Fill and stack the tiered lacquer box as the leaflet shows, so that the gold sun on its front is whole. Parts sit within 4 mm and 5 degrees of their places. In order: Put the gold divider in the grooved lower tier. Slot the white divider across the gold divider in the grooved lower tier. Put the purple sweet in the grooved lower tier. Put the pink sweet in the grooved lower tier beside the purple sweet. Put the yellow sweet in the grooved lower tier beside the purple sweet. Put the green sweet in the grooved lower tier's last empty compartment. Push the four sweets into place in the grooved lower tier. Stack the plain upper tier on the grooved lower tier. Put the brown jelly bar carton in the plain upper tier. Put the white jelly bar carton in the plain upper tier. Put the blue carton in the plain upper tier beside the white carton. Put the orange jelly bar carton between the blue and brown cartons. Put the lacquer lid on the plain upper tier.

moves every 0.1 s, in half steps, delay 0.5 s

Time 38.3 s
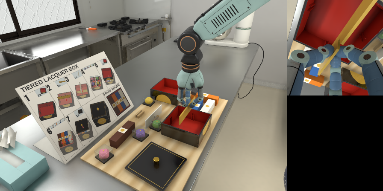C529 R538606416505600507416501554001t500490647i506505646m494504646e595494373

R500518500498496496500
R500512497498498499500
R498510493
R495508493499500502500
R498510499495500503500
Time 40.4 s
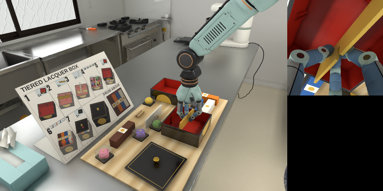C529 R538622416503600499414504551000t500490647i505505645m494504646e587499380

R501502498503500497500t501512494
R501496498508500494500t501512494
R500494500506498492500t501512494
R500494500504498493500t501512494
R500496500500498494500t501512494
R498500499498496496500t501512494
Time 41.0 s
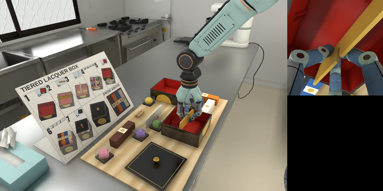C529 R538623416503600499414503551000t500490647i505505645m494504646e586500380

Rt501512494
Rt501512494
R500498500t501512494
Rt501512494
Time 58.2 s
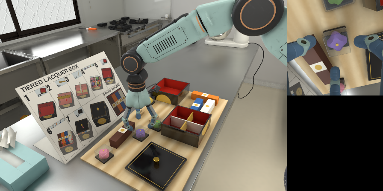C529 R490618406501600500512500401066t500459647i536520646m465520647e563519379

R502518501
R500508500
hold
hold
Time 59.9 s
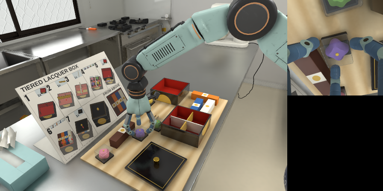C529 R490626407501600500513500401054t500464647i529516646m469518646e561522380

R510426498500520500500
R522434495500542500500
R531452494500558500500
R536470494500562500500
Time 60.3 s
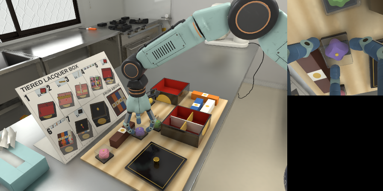C529 R490623407501600500513500401053t500465646i529516646m470518646e562521380

R536484494500564500500
R536492494500564500500
R536496494498564499500
R536498494498564499500m507494498
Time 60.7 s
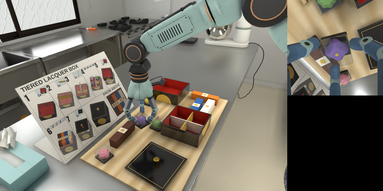C529 R494609406500600501490501400053t500465646i529516646m469517646e567514378

R535498493501564498500
R535498493501566498500
R536498494500564500500
R536498494500564500500
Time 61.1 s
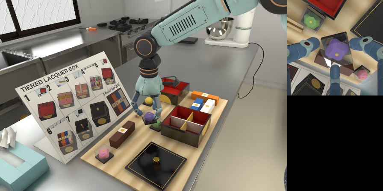C529 R502605405500600501444501417053t500465646i529516646m469517646e574507376

R536498494500564500500
R535498495500564500500
R536498494500566500500
R536498494500564500500i494496498m507494498
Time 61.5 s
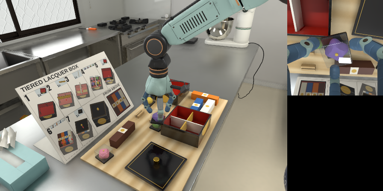C529 R510605403501600501411501453053t500464646i528516646m469517646e580502374

R535498493500564500500
R535498493500564500500
R536498494500564500500
R536498494500564500500
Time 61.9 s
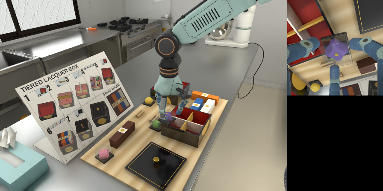C529 R518605402501600501400501501053t500464646i528516646m469517646e586498373

R535498495500564500500
R536498494500564500500i495496499
R536500494500564500500
R536504494500564500500
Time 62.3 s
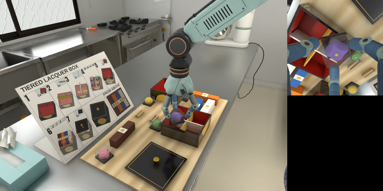C529 R526604400501600501412500548053t500464646i528516646m469517646e591495371

R529510496501552498500
R515518497501530498500
R507518498498514499500
hold
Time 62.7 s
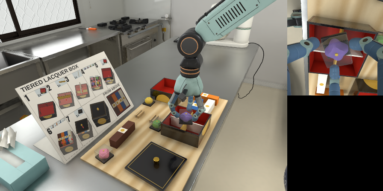C529 R534604399500600501445499584053t500464646i529516646m469517646e597492369

hold
R500500500
hold
R499506502
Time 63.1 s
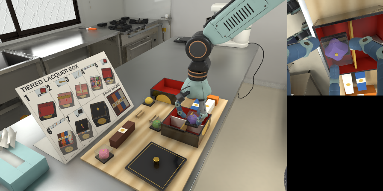C529 R539607398501600501475499597053t500464646i529516647m469517646e600491368

R497518503
R496532507500500503500
R496542507
R496540507499502502500
R498532506
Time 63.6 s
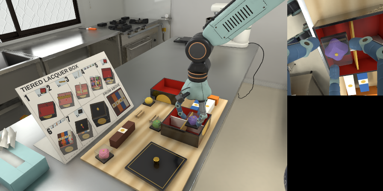C529 R539608398501600501476500597053t500464646i529516647m469517646e599491368

R499518504
hold
Ri496496498
hold
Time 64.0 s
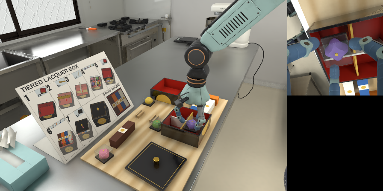C529 R538614399500600501476499597053t500464646i529516647m469517646e596493370

hold
hold
Rt500503499i498498499m503497499
Rt500501500i500500501m500499500
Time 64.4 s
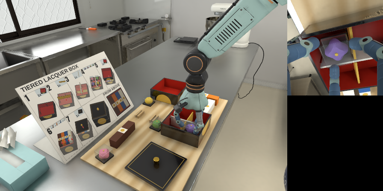C529 R538618400500600500477500597053t500464646i529516646m469517646e593494372

Rt500498500i502501500m498501500
Rt500498500i502501500m498501500
hold
Rt500501500
R500496500t500501500i501501500
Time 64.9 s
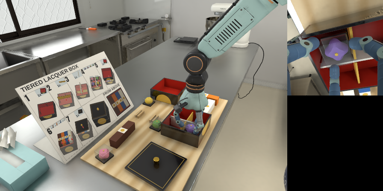C529 R538618400500600500477500597054t500464646i529516646m469517646e593494372

R500490500i501501500
R500482500t500499500i502502500m499501500
R500474500
R500476500
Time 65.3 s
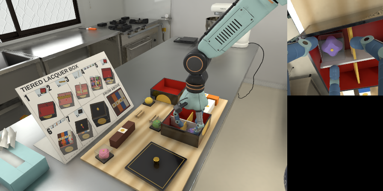C529 R538618400500600500477500597058t500461646i531517646m467518646e593494372

R500488500m500501500
hold
hold
R497492500t500498500i502502500m498502500
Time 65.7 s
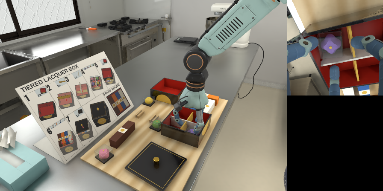C529 R538616400500600500477500597059t500462646i532518646m467518646e594494371

R490484497
R469488490
R445498485500502500500
R417504477500504500500
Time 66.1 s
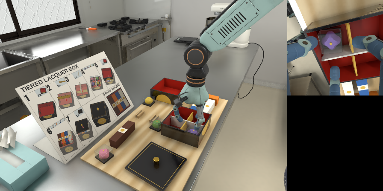C529 R538613400500600500477500597061t500461646i533519646m467519646e596493370

R398506472500506500500
R388506469500506500500
R386506467500506500500
R385508466499506502500
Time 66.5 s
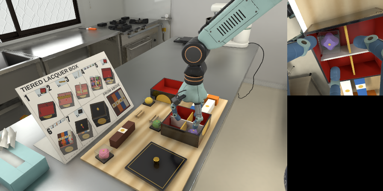C529 R535611399500600500477500597065t500460646i535520646m465520646e595493370

R385508466499506502500
R385506466499506502500
R385506466499506502500
R385508469499506502500
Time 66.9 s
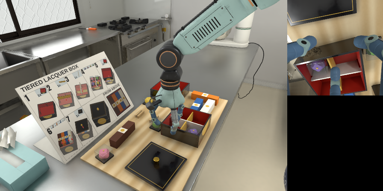C529 R514612394501600500481500598065t500460646i535521646m465521646e582500371

R389508470500506500500
R407510474502506501500
R427512481500504503500
R458518488
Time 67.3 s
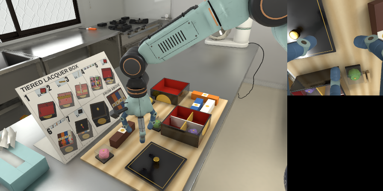C529 R488613386501600500485500599065t500460646i535521646m465521646e565514370

R483522496
R493514499
R497504500
hold
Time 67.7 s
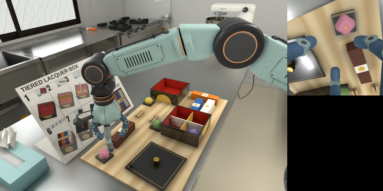C529 R465615380502600500490500599065t500460646i535521646m465521646e548537368

hold
R500506503
R502514504500502500500
R502524504
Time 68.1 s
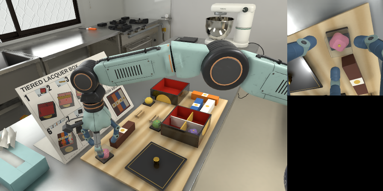C529 R459619378501600500491500600065t500460646i535521646m465521646e544547367

R502532504
R500528503
R502518501
R500508500
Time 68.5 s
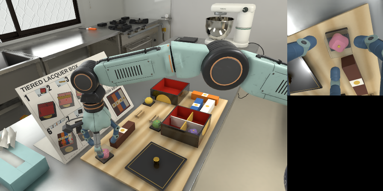C529 R459619379501600500490500600065t500460646i535521646m465521646e544547367

R500502500
hold
hold
Rt500504500i495497500m504497500
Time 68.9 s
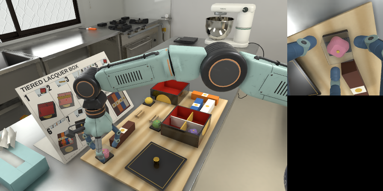C529 R459625379501600500491500600065t500460646i535521646m465521646e543548367

Ri492495500m508495500
Rt500505500i496498500m504498500
Rt500504500i496498500m504498500
Rt500501500i498499500m501499500
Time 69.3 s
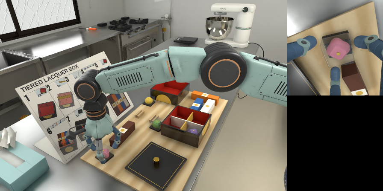C529 R459626379501600500491500600065t500460646i535521646m465521646e543548368

Rt500504499i493495498m506496498
R500498500t500506498i491494497m509495497
R500486500
R500470500500502500500m507496498
R506446502500506500500
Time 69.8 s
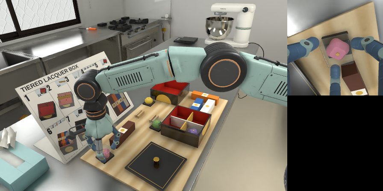C529 R459626379501600500491500600055t500464647i530518647m470518646e543548368

R516426508500512500500
R543430523500528500500
R571452533500544500500
R590470542500556500500
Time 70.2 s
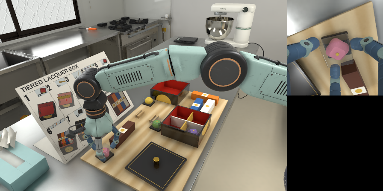C529 R459624379501600500492500600053t500464646i529517646m471517646e544548368

R598484545501562498500
R602492549500566497500
R602494549498566499500
R605492549500568497500
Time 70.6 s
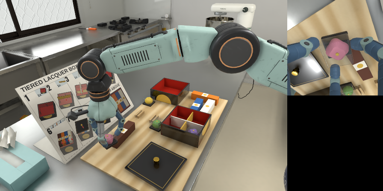C529 R466610383500600500508500600053t500464646i529517646m471517646e548537368

R604490548501568498500
R601492548501566498500
R599494547500562497500
R584496539500554497500
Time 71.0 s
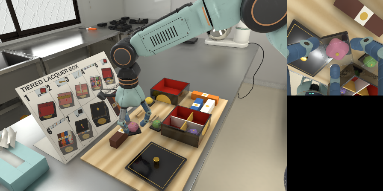C529 R488607393500600499553501585053t500464646i529517646m471517646e564515372

R567500532500544497500
R539512519500526497500
R516522508501510498500
R506516502i493494498
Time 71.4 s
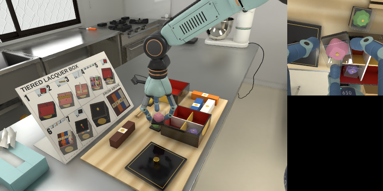C529 R510605403499600500587501549053t500464646i529517646m471517646e579502374

hold
R500500500500500500500
hold
hold
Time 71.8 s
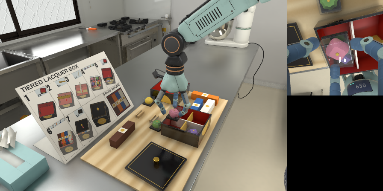C529 R523607409500600499597500523053t500464646i529517646m471517646e587498375

R500510500
R504524501
R507536501
R507540501
R507534501
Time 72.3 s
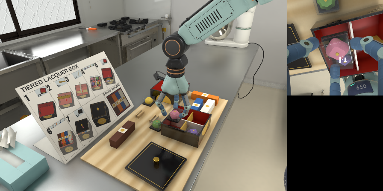C529 R523608409500600500597500522053t500464646i529517646m471517646e587498375

R504524501
R502512501
R502504501
hold
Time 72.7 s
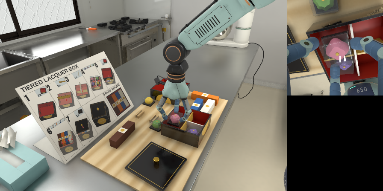C529 R524614409501600500597500522053t500464646i530517646m471517646e585499376

hold
Rt500505499i495496498m505497499
R500502500499500502500t500502500i498499500m502499500
Rt500499500i501501500m499501500
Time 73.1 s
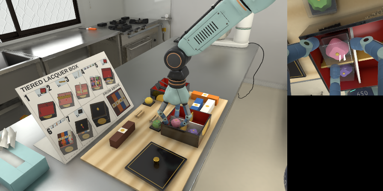C529 R525618409500600500597500522053t500464646i529517646m471517646e583501377

Rt500498500i502501500m498501500
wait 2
R500500500t500501500
R500494500i502501501
R500484500i502501501
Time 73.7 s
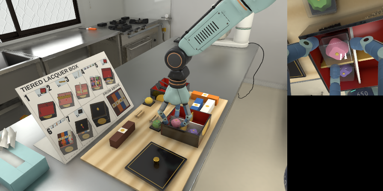C529 R525618409500600499597500522054t500463647i530517646m470517646e584501377

R500474500i503502500m498501500
R500472500t500499500i502501500
R500484500i501501500
R500494500m499501500
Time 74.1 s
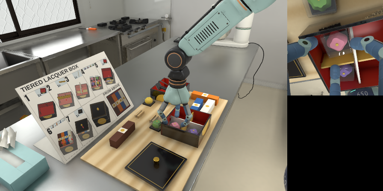C529 R525618409500600499597500522056t500461646i530517646m469518646e584501377

hold
hold
R497492503500496500500t500498500i502501500m497502500
R495484509500490500500
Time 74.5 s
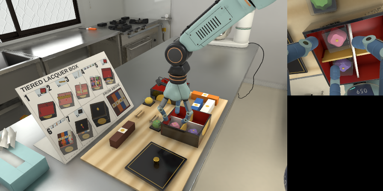C529 R525614409500600499597501522059t500462646i533519646m468518646e586499376

R489488525500470500500t500498500
R481498541500450500500i501501500
R476504553500440500500
R475506558500434500500
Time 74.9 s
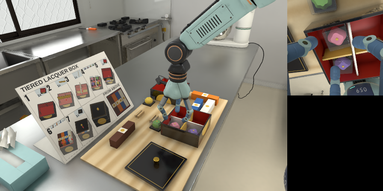C529 R525613409500600499597500522061t500461646i533519646m467519646e586499376

R472506558502432501500
R472504558502432501500
R474504556502432501500
R474504556502432501500
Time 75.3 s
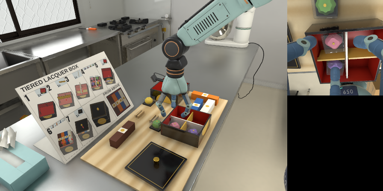C529 R523611414500600499590500543065t500459646i535520646m465521646e585500378

R472504558500432500500
R474506559500432500500
R474506559500432503500
R474504556500432503500
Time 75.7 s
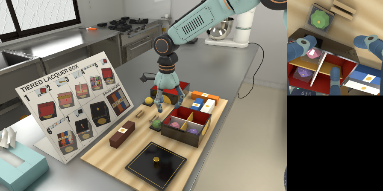C529 R517612427500600499558500582066t500459646i535520646m465521646e579507385

R474504556502432501500
R472506558502432501500
R472506558502432501500
R474506556502432501500
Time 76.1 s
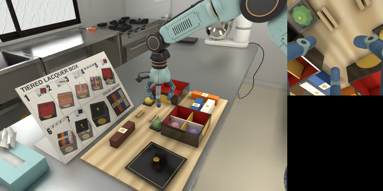C529 R511613440501600499509501600066t500459646i535520646m465521646e573515392

R475508555500434500500
R478512552500440500500
R485518534502462501500
R493522515502482501500
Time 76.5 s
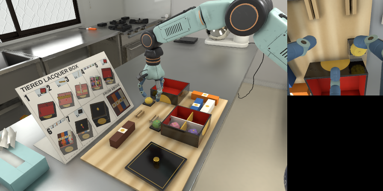C529 R505614453500600499459501591066t500459646i535520646m465521646e569525400

R497514503
R499506502500498500500
hold
hold
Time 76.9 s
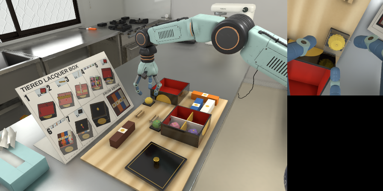C529 R500615465501600499421501561066t500459646i535520646m465521646e564541408

R501506498
R503514500
R502524501503502500500
R502530501
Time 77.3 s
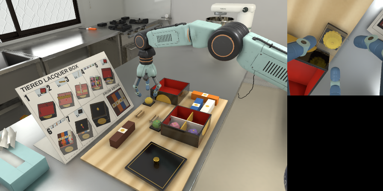C529 R499619467501600499416501554066t500459646i535520646m465521646e563545410

R500526500
R500516500
R500508500
hold
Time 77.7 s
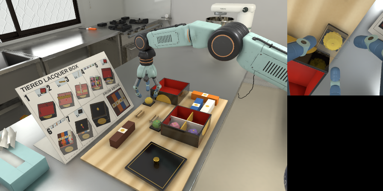C529 R499620467501600499416501554066t500459646i535520646m465521646e563545410

hold
hold
Rt500511500i491495500m509494500
Rt500503500i496498500m503498500
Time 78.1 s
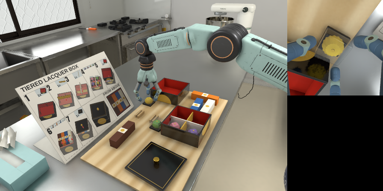C529 R499625467501600500416500555066t500459646i535520646m465521646e563546410

Rt500503500i497498500m502499500
Rt500501500i499499500m501500500
Rt500506499i494496499m506497499
Rt500508498i491495497m509495498
R500494500
